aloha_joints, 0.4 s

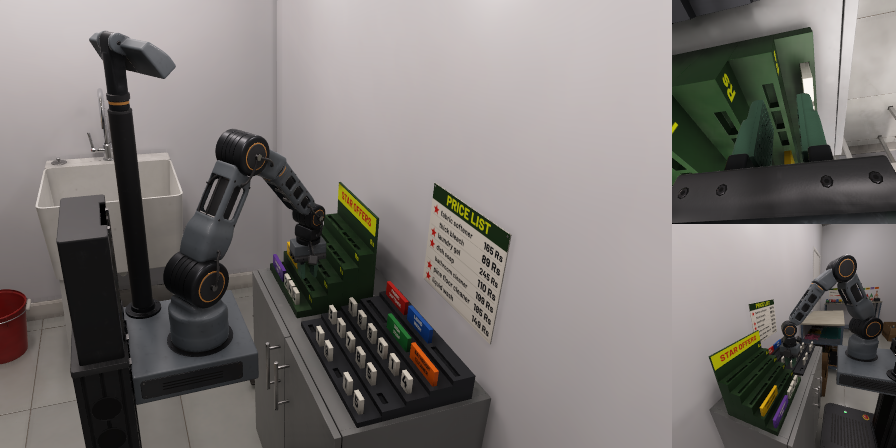R joints -30 23 117 1 39 -60, 408 202 136, 0 1 -100, -100 1 0, 25. Torso joints 523. Base. Camera -90 -1188 978, 35 84 -42, 93 -37 4
[-0.521, 0.408, 2.040, 0.016, 0.686, -1.048, 0.27, 0.523, 0.000, 0.000, 0.000]

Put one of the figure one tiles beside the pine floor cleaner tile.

[-0.286, 0.309, 2.241, 0.012, 0.589, -1.280, 0.27, 0.523, 0.000, 0.000, 0.001]
